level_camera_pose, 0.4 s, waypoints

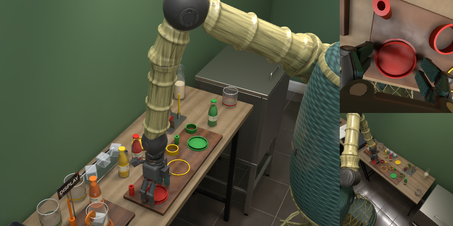R -51 1070 1051, 0 100 0, 50 0 87, 96. Base. Camera 1946, 0 57 82, 100 0 0
R487767513500600500550500587096 B500500500

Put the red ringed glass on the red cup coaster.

R490751518500600500550500587092
